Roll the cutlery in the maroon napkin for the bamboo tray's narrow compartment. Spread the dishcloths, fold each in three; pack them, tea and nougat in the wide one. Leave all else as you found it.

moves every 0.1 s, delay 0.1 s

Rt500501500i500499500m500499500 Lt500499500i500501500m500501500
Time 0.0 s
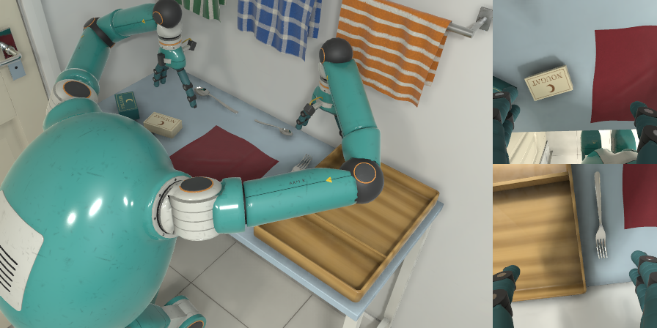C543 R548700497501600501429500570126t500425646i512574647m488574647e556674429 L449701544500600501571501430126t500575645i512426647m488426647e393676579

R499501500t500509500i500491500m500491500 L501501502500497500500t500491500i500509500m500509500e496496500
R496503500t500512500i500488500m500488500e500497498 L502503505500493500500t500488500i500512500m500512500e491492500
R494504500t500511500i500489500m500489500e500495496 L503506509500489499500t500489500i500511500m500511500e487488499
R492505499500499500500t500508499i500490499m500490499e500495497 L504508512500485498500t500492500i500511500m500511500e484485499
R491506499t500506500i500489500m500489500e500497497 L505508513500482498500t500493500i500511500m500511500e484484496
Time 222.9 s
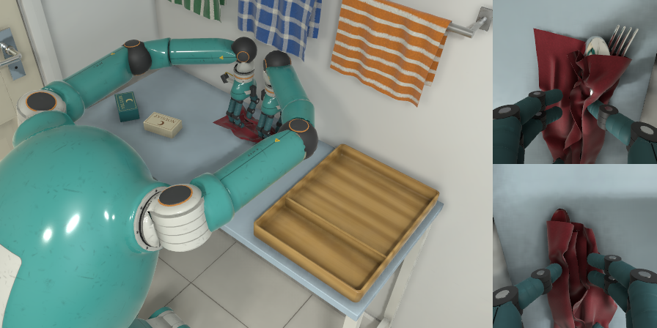C543 R518733538501600500435500424030t500476645i512522646m488523646e527677464 L496733555500600500565500576029t500524645i512478646m488478647e422680552

R493498491 L494497493
R495497493t500501501 L495497495
R496497495 L495496497
R497495497 L495495498
R497493497 L495493498
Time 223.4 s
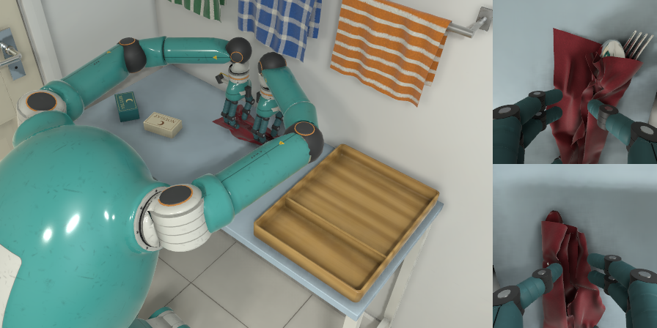C543 R514731534501600500435500424029t500477646i512522646m488523646e530677461 L493731552500600501566500576029t500524645i512478646m488478647e419679554

R498492497 L495492499
R498492497t500499499 L495491499
R498490497 L495490500
R498489497 L495489501
R499488498 L495488502
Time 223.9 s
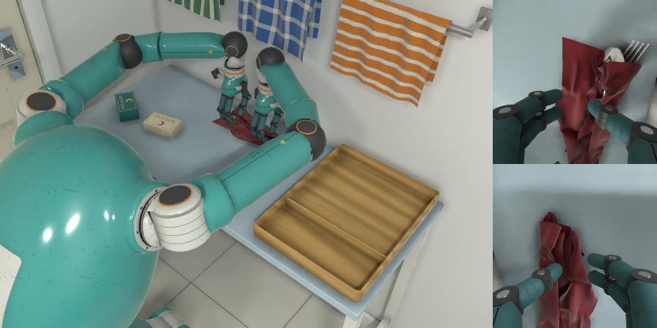C543 R513726532501600500435500424029t500476645i512522646m488523646e531675459 L490726551500600500565500576029t500524645i512478646m488478647e416677556

R499487498 L495487502
R499486498 L495487502
R500487499 L496488503
R500489500 L497490503
R500492500 L498492502
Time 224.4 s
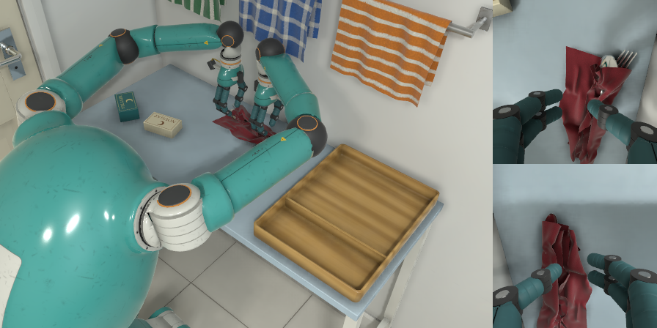C543 R513719531501600500435500424030t500476645i512522646m488523646e531671459 L487719553500600500565500576029t500524645i512478646m488478647e414673557

R500496500 L499495501
hold
R500500500
hold
hold
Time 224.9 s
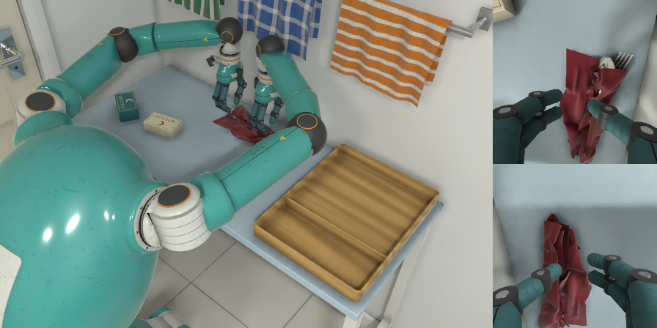C543 R513718531501600500435500424030t500476645i512522646m488523646e531670459 L487718553500600500565500576029t500524645i512478646m488478647e414672557

hold
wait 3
R500500499501500500500t500492500i500509500m500508500 L499500501501500499500t500508500i500492500m500492500
R501500499501500499500t500483500i500517500m500517500 L499500502t500516500i500483500m500483500
R502501499501500498500t500477500i500524500m500523500 L498500504502499498500t500523500i500476500m500476500
R502501499502500497500i500518500m500518500 L498501505503499497500t500518500
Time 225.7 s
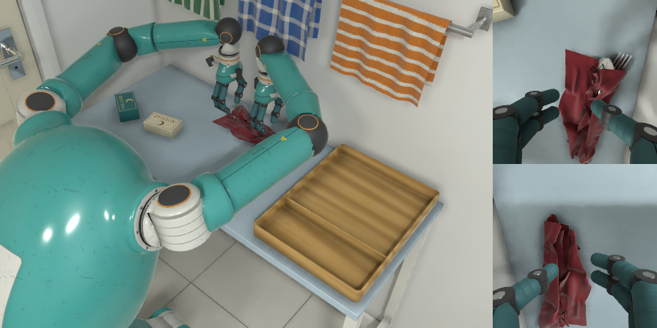C543 R513718531501600500435501424044t500469645i512530647m488530647e531670458 L487718554501600501565499576043t500531645i512471647m488471647e413672557

R502502499502500497500t500490500 L498501504504500497500
R502502499502500497500 L499500504504500497500
R502503499502500497500e502495497 L498501505503500497500
R502503500502500497500e502497497 L498501504503500497500
R502503500502500497500 L499501504503500497500e494497502
